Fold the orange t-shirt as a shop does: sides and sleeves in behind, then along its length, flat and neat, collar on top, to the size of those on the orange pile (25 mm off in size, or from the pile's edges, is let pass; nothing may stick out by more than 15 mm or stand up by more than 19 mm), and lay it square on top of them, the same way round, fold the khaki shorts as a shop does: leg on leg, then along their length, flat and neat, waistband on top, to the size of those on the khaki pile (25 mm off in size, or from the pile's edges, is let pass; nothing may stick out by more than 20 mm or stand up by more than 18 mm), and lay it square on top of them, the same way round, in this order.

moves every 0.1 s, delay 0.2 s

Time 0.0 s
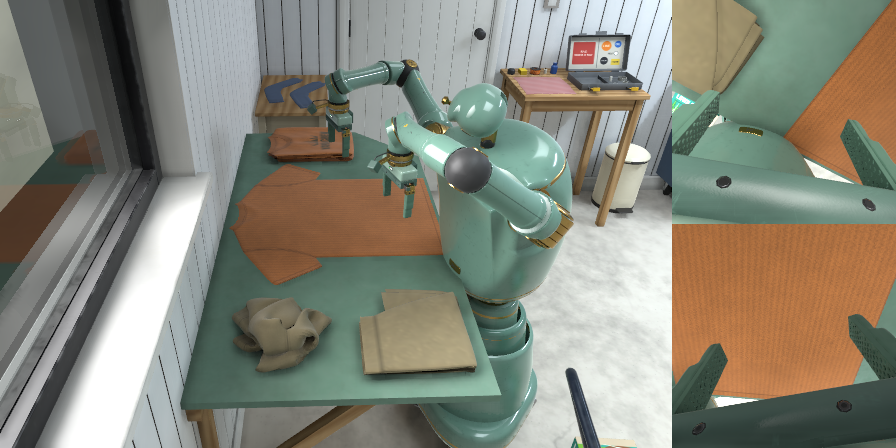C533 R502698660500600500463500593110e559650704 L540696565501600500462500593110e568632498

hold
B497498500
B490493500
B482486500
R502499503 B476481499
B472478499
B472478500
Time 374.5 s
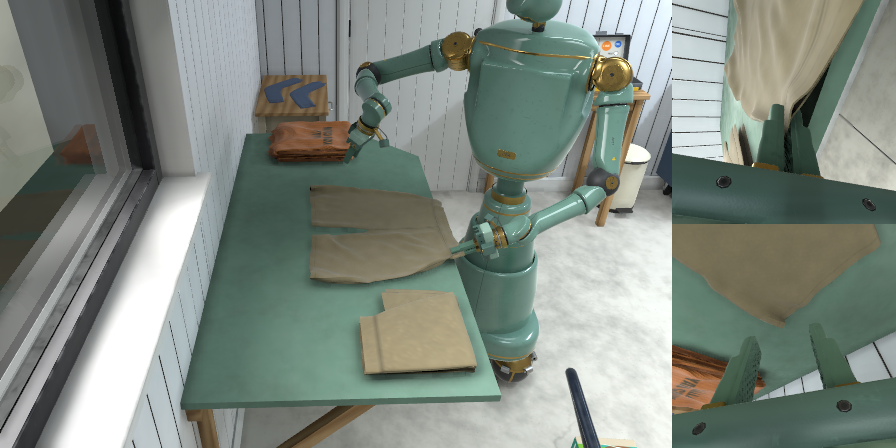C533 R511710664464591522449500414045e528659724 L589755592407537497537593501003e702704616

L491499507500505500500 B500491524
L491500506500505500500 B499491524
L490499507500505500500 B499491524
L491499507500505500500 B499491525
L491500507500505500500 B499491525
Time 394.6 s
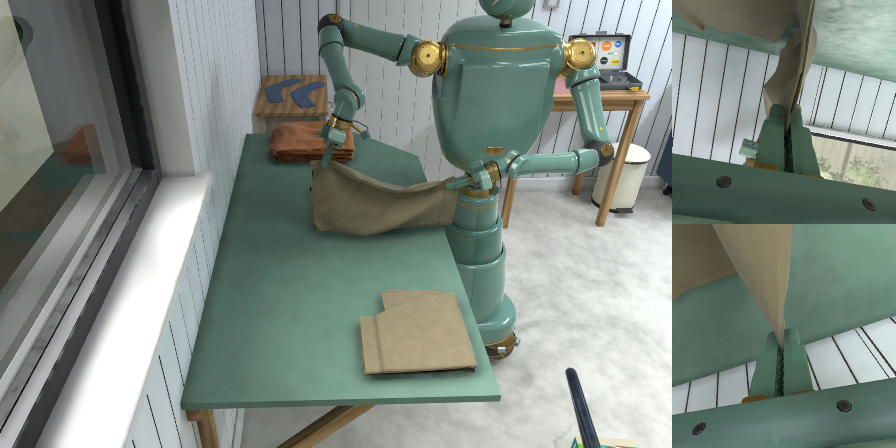C533 R489697627464592487501487401003e496612697 L587718631406534498502499400003e709696648

R500500492 L500499492 B492500500
R500500491 L500499491 B491500500
R500499491 L500500490 B490501500
R500499490 L500499490 B489501500
R500499489499500501500 L501499490 B488500500
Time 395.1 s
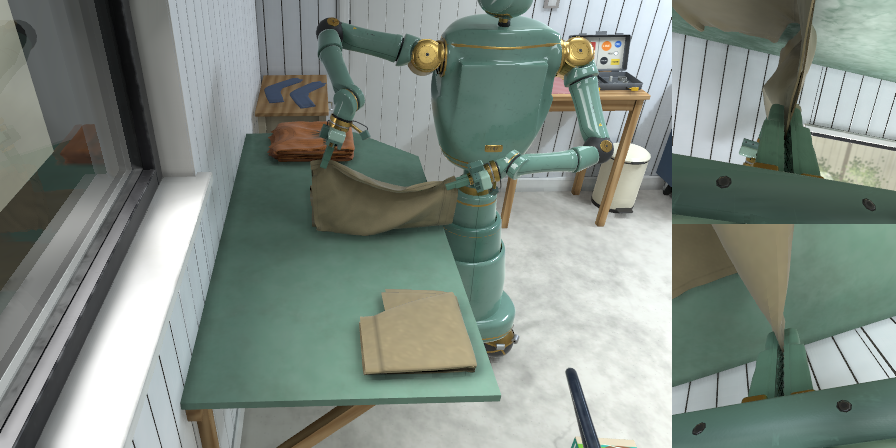C533 R489698627464592487501487401003e495615698 L587718631406534498502499400003e709694649

R500499488 L500500488 B487500500
R499499487 L499499487 B487500500
R500499486 L500499487 B486500500
R501500486 L501499485 B485501500
R501499486 L501499486 B484501500
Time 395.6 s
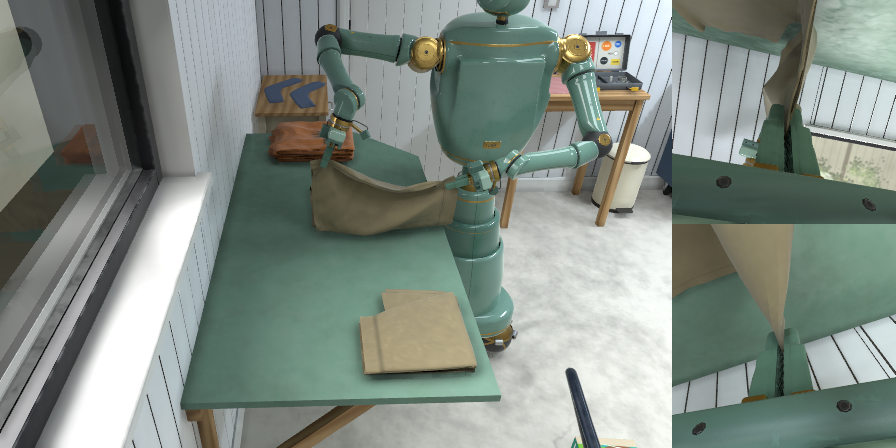C533 R489697628463592487502486401003e494622701 L587718631406534498502499400003e708690651

R500498485 L501499485 B484500500
R499499484 L500500484 B484500500
R499500483 L499499483 B484500500
R500499484 L500499484 B483500500
R501499484 L501499484 B483501500
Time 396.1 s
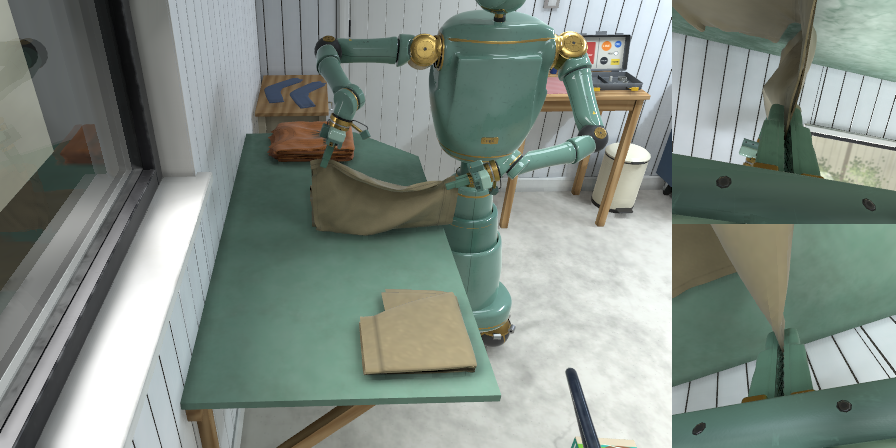C533 R489698628463592487502487401003e494631704 L587718631406534498502499400003e706687656

R500499484 L501499484 B483501500
R500499484 L501500484 B483500500
R500499484 L500499484 B483500501
R500499484 L500499485 B483500500
R500499484 L500499484 B484501500
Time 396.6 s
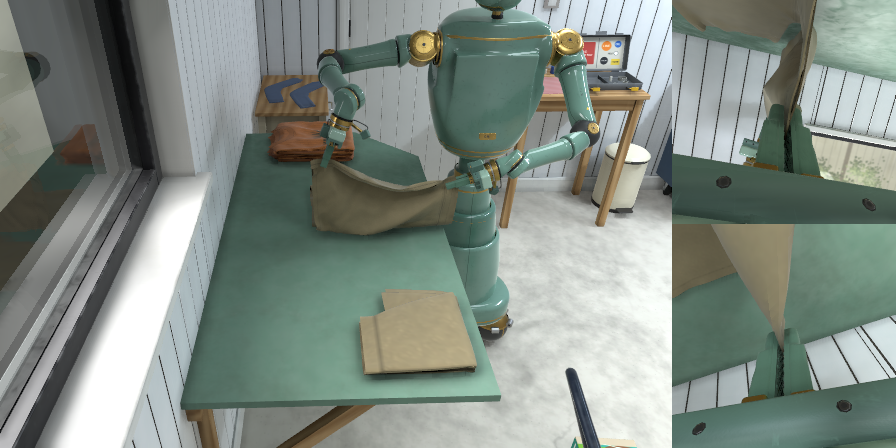C533 R489698628463592487502487401003e495643706 L587718632406534498502499400003e702687664

R500499485 L500500485 B485501500
R500499485 L501500485 B485500500
R500499486 L500499486 B485500500
R500499487 L500499487 B485500500
R500499488 L501499488 B486500500
